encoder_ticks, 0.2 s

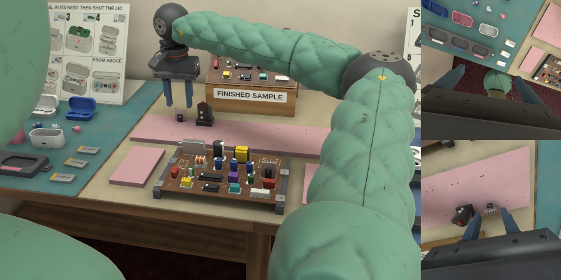R joints 92 21 -87 80 -90 94 67, 889 2 890, 0 0 -100, 15 99 0, 44. L joints 93 54 -64 111 102 -115 60, 679 293 1086, 0 0 -100, 0 -100 0, 110. Torso joints 502. Camera -57 -213 1350, 85 12 -52, 12 -99 -4
3092,2292,1062,2958,1029,3114,2811,44,3102,2666,1315,3316,3207,741,2731,110,502

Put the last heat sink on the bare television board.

3091,2292,1062,2958,1028,3113,2809,44,3102,2666,1315,3315,3207,741,2731,110,502
